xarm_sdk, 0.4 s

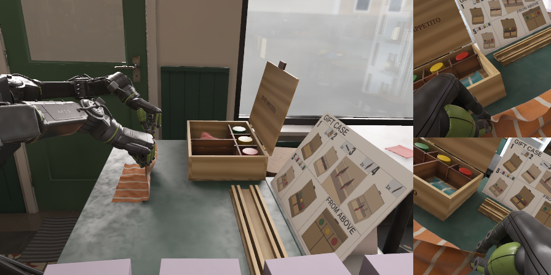R 516 -35 935, 13 27 -96, 98 12 16, 0, tips 16 39 125, 19 53 126, 6 45 63, -10 43 56, -22 42 51. L 518 177 936, 12 -36 -92, -98 10 -17, 0, tips 13 -39 125, 17 -50 125, 6 -45 62, -10 -43 56, -22 -42 51. Base. Camera 614 -832 1347, 9 92 -38, 100 -8 4
right.set_servo_cartesian([516.4, -35.0, 935.0, 170.4, -14.3, 99.2])
right.set_gripper_position(0)
right.move_thumb(16.1, 38.7, 125.4)
right.move_index(18.9, 52.6, 126.1)
right.move_middle(6.3, 45.1, 62.6)
right.move_ring(-9.8, 43.3, 55.7)
right.move_little(-21.9, 42.0, 50.6)
left.set_servo_cartesian([518.0, 176.8, 935.8, -169.4, -20.1, -99.6])
left.set_gripper_position(0)
left.move_thumb(12.6, -38.8, 125.3)
left.move_index(16.8, -50.2, 125.3)
left.move_middle(6.3, -44.7, 62.5)
left.move_ring(-10.5, -42.8, 55.8)
left.move_little(-22.0, -42.0, 50.9)
base.move(0.0, 0.0, 0.0)

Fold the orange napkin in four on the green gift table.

right.set_servo_cartesian([531.6, -34.9, 920.8, 170.2, -14.3, 99.2])
right.move_thumb(16.8, 60.5, 116.9)
right.move_index(19.6, 32.6, 117.2)
right.move_middle(6.3, 44.8, 63.2)
right.move_ring(-9.9, 43.5, 55.5)
right.move_little(-21.5, 42.0, 50.5)
left.set_servo_cartesian([534.4, 177.2, 922.8, -169.3, -20.1, -99.4])
left.move_thumb(16.8, -60.4, 117.5)
left.move_index(20.5, -31.7, 117.6)
left.move_middle(6.3, -44.8, 62.4)
left.move_ring(-10.7, -43.2, 55.6)
left.move_little(-21.5, -41.8, 51.2)
